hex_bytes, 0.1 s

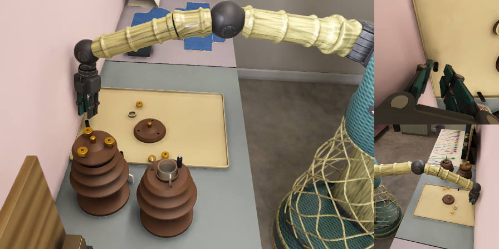R -332 885 992, -9 98 -20, 91 0 -42, 28. Base. Camera 1765, 3 69 73, 100 -5 0

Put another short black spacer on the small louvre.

8077FC80F800800800BFF800800800
